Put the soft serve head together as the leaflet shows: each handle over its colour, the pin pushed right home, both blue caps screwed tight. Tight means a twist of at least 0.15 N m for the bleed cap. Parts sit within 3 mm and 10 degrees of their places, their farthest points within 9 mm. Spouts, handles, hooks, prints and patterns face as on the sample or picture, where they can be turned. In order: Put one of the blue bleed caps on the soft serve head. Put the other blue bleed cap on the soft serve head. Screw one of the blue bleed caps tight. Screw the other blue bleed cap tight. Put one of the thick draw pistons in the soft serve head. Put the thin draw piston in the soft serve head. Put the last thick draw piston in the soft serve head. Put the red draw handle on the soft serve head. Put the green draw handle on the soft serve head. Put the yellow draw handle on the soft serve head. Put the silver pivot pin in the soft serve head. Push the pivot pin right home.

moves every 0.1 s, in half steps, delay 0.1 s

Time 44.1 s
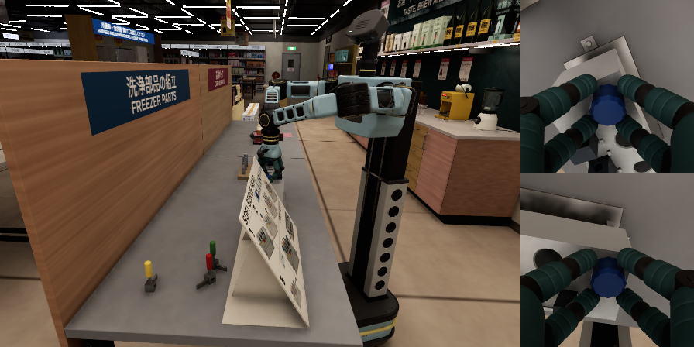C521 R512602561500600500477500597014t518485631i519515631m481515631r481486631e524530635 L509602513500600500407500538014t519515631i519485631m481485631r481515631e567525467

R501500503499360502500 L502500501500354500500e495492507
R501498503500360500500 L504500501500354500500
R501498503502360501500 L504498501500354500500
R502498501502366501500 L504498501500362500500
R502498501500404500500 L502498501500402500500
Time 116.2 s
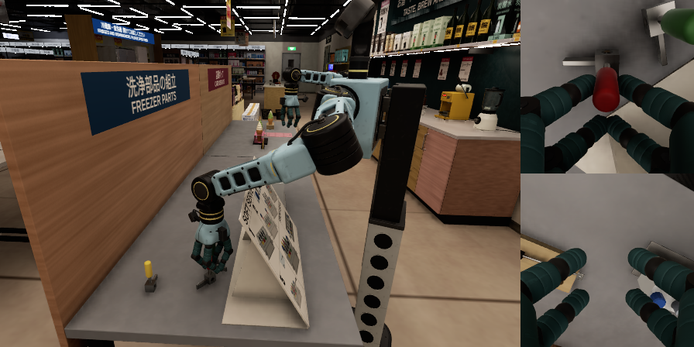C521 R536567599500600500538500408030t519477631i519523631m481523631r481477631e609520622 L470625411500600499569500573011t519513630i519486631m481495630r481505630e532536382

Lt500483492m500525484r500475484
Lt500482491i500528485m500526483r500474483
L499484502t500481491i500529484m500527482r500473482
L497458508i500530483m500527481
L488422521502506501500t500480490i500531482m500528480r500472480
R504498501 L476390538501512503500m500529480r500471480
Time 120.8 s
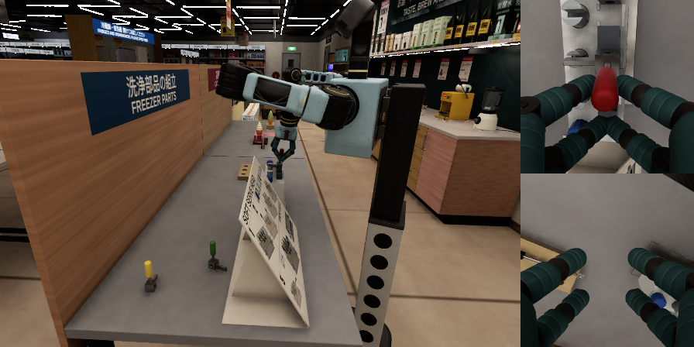C521 R536567599500600500538500408030t519477631i519523631m481523631r481477631e609520622 L522586529488598517599513494009t519512630i519486630m481496630r481505630e482514462

L501504498496498501500
L502504505489498500500
L503504510483498500500
L502504511480500501500
L502504511480500501500
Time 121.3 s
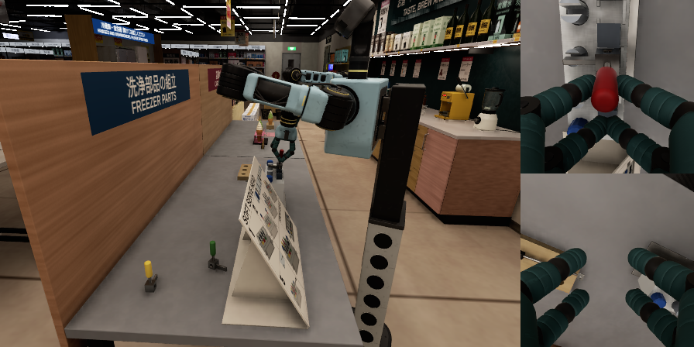C521 R536567599500600500538500408030t519477631i519523631m481523631r481477631e609520622 L522587529488599512599513495009t519512630i519486630m481496630r481505630e482514465

L502506511482500502500
L502508507487498502500
L501510503
L501510498
L501508498
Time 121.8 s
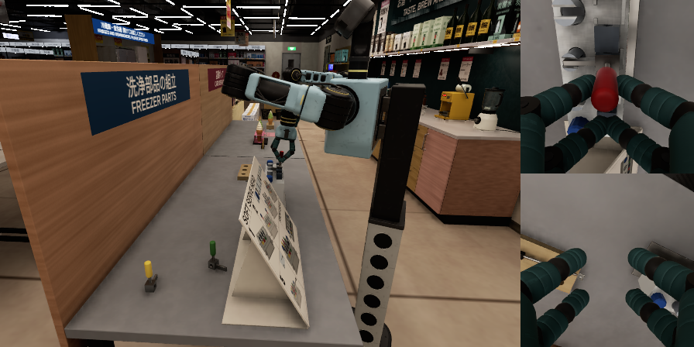C521 R536567599500600500538500408030t519477631i519523631m481523631r481477631e609520622 L522589532487599500599513494009t519512630i519486630m481496630r481505630e485515473

L501504496
L503502497
L506502496
L507502498
L503502497500502494500
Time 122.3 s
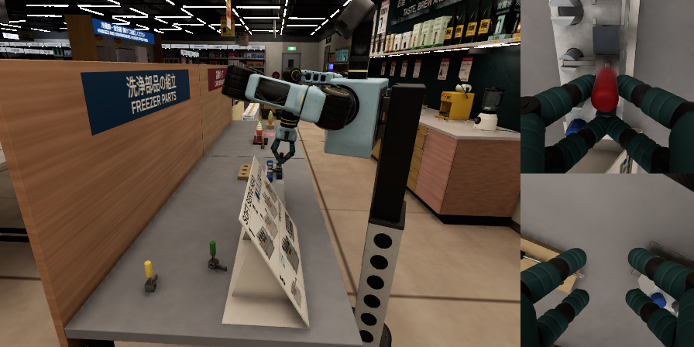C521 R536567599500600500538500408030t519477631i519523631m481523631r481477631e609520622 L522590531487599500599513494009t519512630i519486630m481496630r481505630e485515473

L496502499500502487500
L491502497500500483500
L486502497500500481500
L490502499
L494504498499500491500
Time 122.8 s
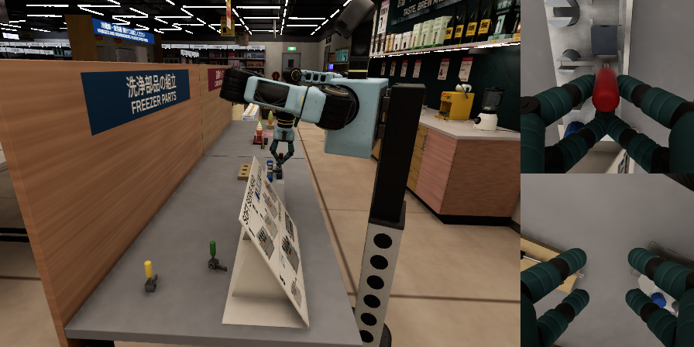C521 R536567599500600500538500408030t519477631i519523631m481523631r481477631e609520622 L521591531494600500600506493009t519512630i519486630m481496630r481505630e483517470

L499502497499500497500
hold
L501502498
Li500541469r500463468
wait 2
L503500499t500486494i500524488m500522487r500478487
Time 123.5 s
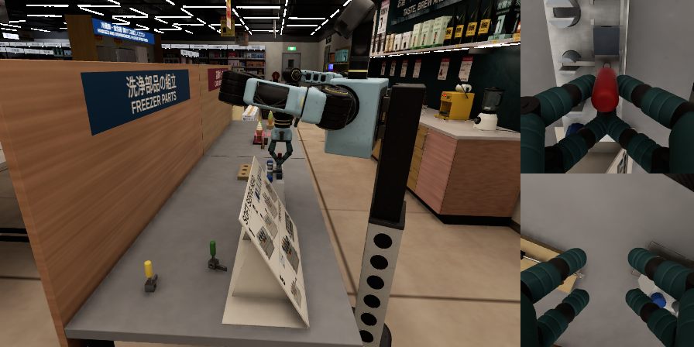C521 R536567599500600500538500408030t519477631i519523631m481523631r481477631e609520622 L521591532498600499600502493009t519512630i519486630m481495630r481505630e482518469

Lt500499500i500500501m500499500r500500501
L503498499t500502500i500498500m500498500r500502500
L501494498t500504500i500496500m500496500r500504500
L501480498t500510500i500492499m500486500r500514500
L501462498t500511500i500491499m500486500r500514500
L501448498t500505501i500495500
L501446496i500500501m500494500r500506500
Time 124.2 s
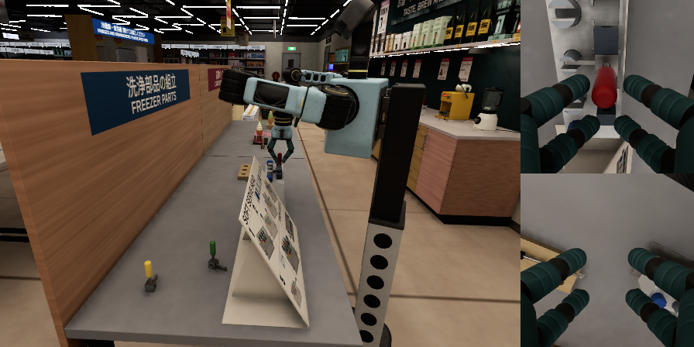C521 R536567599500600500538500408030t519477631i519523631m481523631r481477631e609520622 L521588532498600499600502493027t519521630i519478631m481484631r481516631e483517469

L501460496
hold
L501492498i500501500
hold
hold
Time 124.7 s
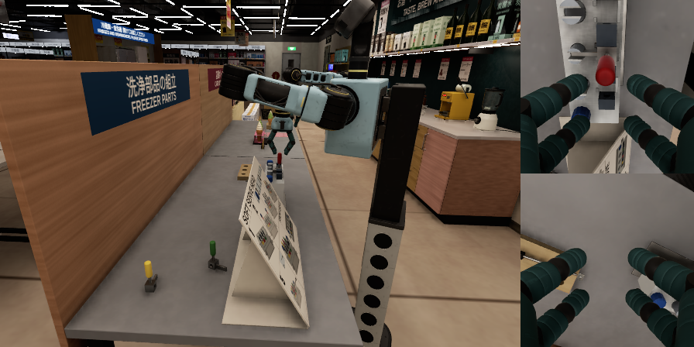C521 R536567599500600500538500408030t519477631i519523631m481523631r481477631e609520622 L521581532498600499600502493028t519522631i519478632m481478631r481522631e483514468

hold
hold
hold
L500500494
hold
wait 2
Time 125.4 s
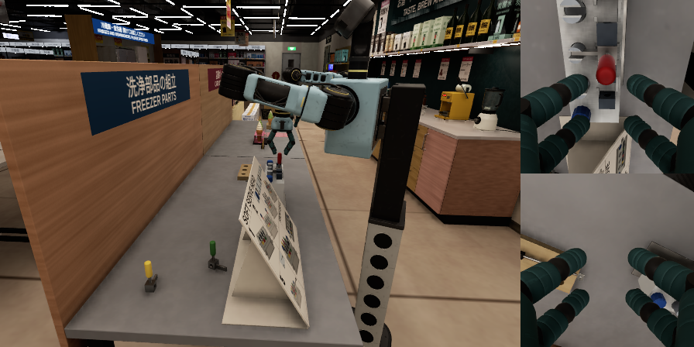C521 R536567599500600500538500408030t519477631i519523631m481523631r481477631e609520622 L521581532498600499600502493028t519522631i519478631m481478631r481522631e483514467

hold
L488492485t500504500i500496500m500496500r500505500
L468490470
L437498444e484498420
L409514421m500498500e482510390
L392528404e487520370
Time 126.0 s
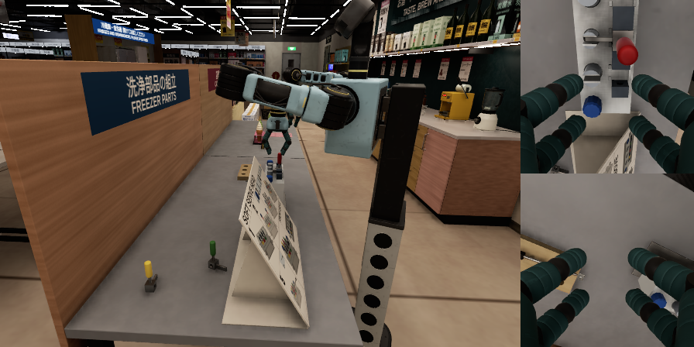C521 R536567599500600500538500408030t519477631i519523631m481523631r481477631e609520622 L514580526498600499600502493035t519526631i519474631m481474631r481526631e482514461

L384534397e497526361
L382538396500498500500e509528367
L382538396
L383538394
L384538391
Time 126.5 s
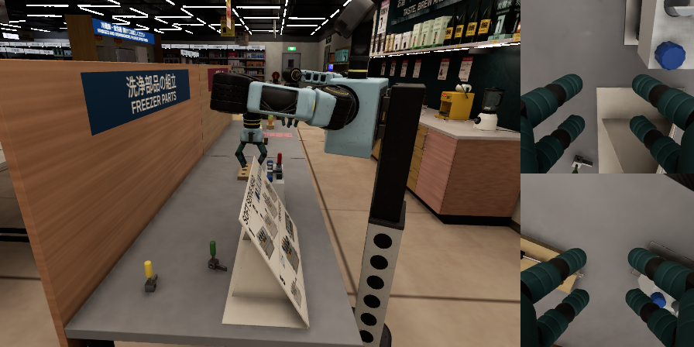C521 R536567599500600500538500408030t519477631i519523631m481523631r481477631e609520622 L490587506499600500600501494036t519526631i519474631m481474631r481527631e481519433

L389540384
L394540379
L405542373498500499500
L417542364
L437540356498498499500
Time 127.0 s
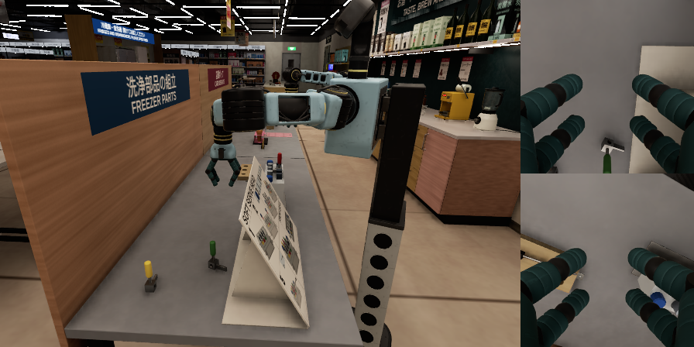C521 R536566599500600500538500408030t519477631i519523631m481523631r481477631e609520622 L468596481500600500600500494036t519526631i519474631m481474631r481527631e490525411

L458540349
L488536345
L513534343
L532534346
L538536352e616520437
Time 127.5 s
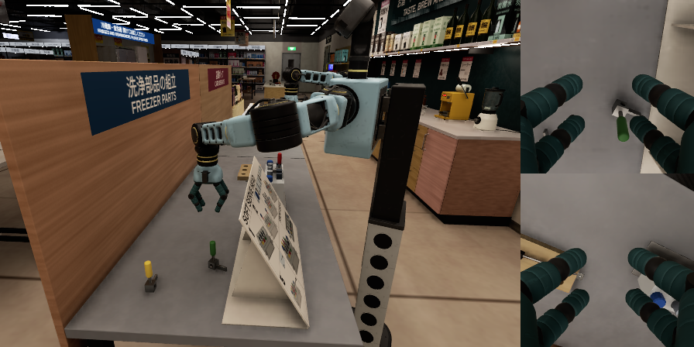C521 R536566599500600500538500408030t519477631i519523631m481523631r481477631e609520622 L462604450500600501600500495036t519526631i519474631m481474631r481527631e507531393

L534544382e589518458
L524546420
L515536459
hold
hold
